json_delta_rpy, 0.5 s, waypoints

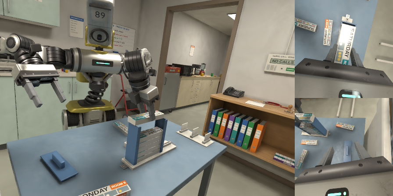R 431 -279 1067, 62 33 -72, 47 -88 0, 66. L 536 20 1027, -7 42 -91, 99 16 0, 41. Base. Camera 989 -334 1232, -77 59 -24, 57 81 13

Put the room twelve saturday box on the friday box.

{"right": {"position": {"x": -0.1, "y": 0.1, "z": 0.1}}, "left": {"position": {"x": -0.8, "y": 14.6, "z": -3.6}, "rotation": {"roll": -0.1, "pitch": -0.1, "yaw": -1.1}, "grip": 0.31}}
